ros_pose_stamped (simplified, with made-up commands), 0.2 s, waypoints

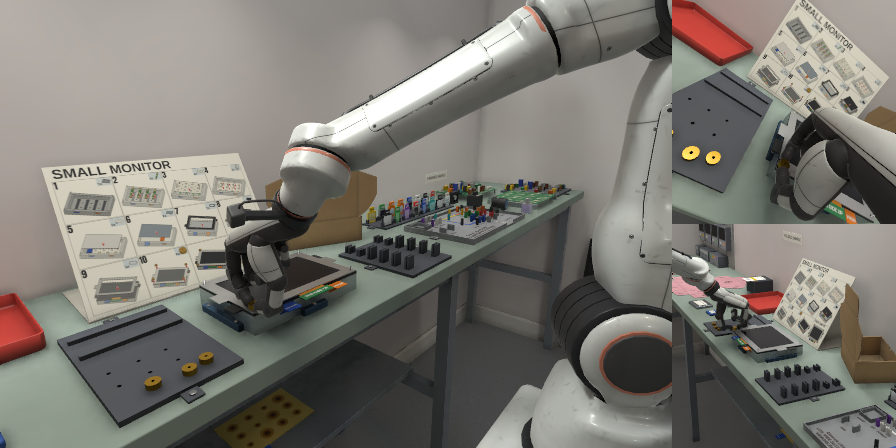R 522 185 40, 5 0 -100, 100 -8 5, 4, tips 24 48 154, 26 83 157, 9 64 89, -14 61 79, -31 60 72. Base. Camera 11 531 339, 66 -71 -25, -73 -68 -2
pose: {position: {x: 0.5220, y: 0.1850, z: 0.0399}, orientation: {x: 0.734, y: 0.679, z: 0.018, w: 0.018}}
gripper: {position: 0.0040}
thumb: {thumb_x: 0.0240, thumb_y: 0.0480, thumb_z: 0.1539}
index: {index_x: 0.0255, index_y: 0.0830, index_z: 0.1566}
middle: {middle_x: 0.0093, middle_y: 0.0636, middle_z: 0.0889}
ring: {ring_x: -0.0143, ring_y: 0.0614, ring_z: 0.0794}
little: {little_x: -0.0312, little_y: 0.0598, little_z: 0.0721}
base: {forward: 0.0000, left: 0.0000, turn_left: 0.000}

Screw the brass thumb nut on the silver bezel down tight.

pose: {position: {x: 0.5207, y: 0.1865, z: 0.0399}, orientation: {x: 0.908, y: 0.417, z: 0.008, w: 0.024}}
gripper: {position: 0.0000}
thumb: {thumb_x: 0.0254, thumb_y: 0.0520, thumb_z: 0.1526}
index: {index_x: 0.0265, index_y: 0.0774, index_z: 0.1542}
middle: {middle_x: 0.0093, middle_y: 0.0637, middle_z: 0.0888}
ring: {ring_x: -0.0145, ring_y: 0.0619, ring_z: 0.0790}
little: {little_x: -0.0303, little_y: 0.0591, little_z: 0.0729}
base: {forward: 0.0000, left: 0.0001, turn_left: 0.000}
